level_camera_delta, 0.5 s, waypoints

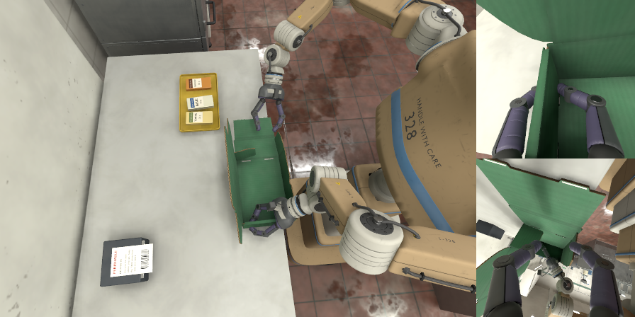R 106 813 450, -11 59 -80, 95 30 9, 46, tips 0 -32 147, 0 31 147. L 51 843 117, -75 63 -23, -17 15 97, 2, tips 0 9 142, 0 -10 145. Base. Camera 867, 1 93 38, 100 -1 0

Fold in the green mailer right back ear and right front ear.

R535498480497500520499t500500500i500500500 L502508502501500500498t500480488i500539473 B500500500
